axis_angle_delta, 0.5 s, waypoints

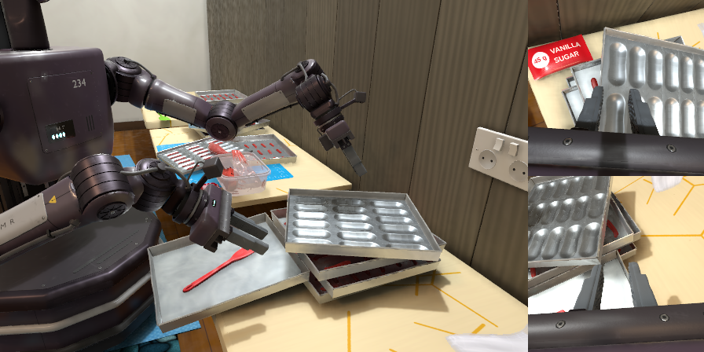R 627 -56 127, 70 45 -55, 45 -88 -15, 28. L 730 273 159, 60 -4 -80, 30 -92 27, 28. Camera 868 -559 481, -39 84 -38, 91 42 0

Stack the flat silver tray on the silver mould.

right position: -7.8 -10.8 -5.9; rotation: 0.30 -0.49 0.82 19.1
left position: -12.9 -8.1 0.0; rotation: -0.90 0.43 -0.09 21.3
